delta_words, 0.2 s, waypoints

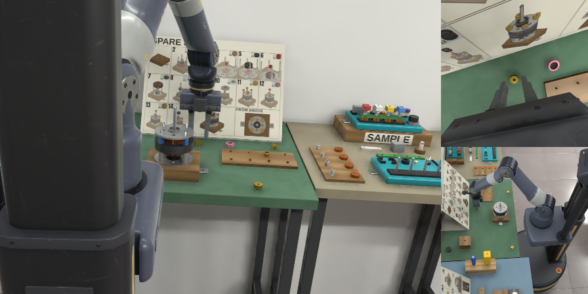R -29 453 1178, 0 100 0, 100 0 1, 31. Base. Camera 491, 3 38 92, 100 -7 0

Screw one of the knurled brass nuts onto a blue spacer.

R left 1 down 11 near 1 B500500500
